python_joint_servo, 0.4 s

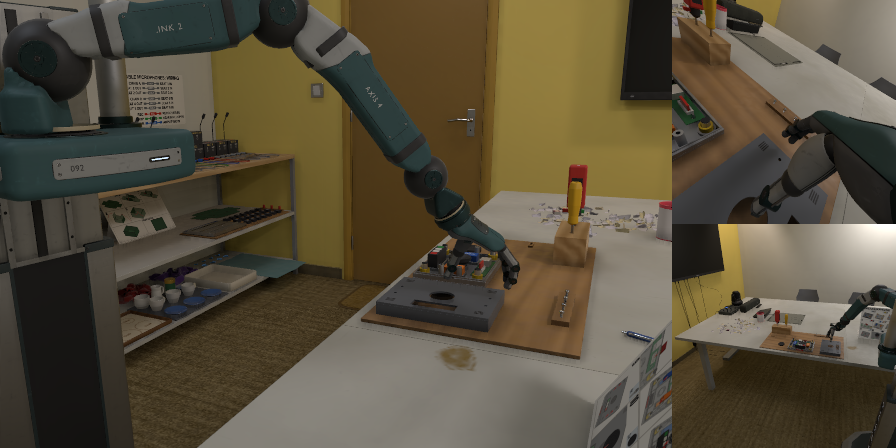R joints -49 72 71 1 29, 497 547 76, -19 23 -96, 90 44 -7, 95, tips 16 -8 124, 24 102 125, 6 102 126. Torso joints 737. Base. Camera 892 -427 416, -58 78 -22, 80 60 -1
arm.servo_j([-0.854, 1.261, 1.233, 0.011, 0.507])
arm.gripper.move(0.095)
arm.move_thumb(0.016, -0.008, 0.124)
arm.move_index(0.024, 0.102, 0.125)
arm.move_middle(0.006, 0.102, 0.126)
torso.move(0.737)
base.move(0.000, 0.000, 0.000)

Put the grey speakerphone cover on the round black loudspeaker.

arm.servo_j([-0.848, 1.287, 1.210, 0.009, 0.518])
arm.gripper.move(0.094)
arm.move_thumb(0.016, -0.008, 0.125)
